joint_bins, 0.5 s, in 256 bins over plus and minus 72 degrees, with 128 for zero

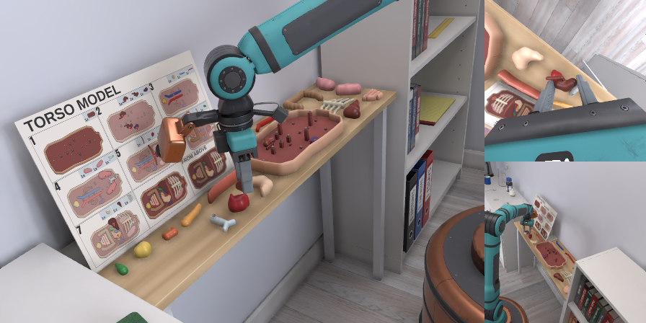R joints -25 10 102 0 68 -4, 676 284 828, 0 0 -100, -48 88 0, 42. Camera 411 1032 1292, 29 -83 -47, -96 -26 -13

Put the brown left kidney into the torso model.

137 120 138 128 125 52 92
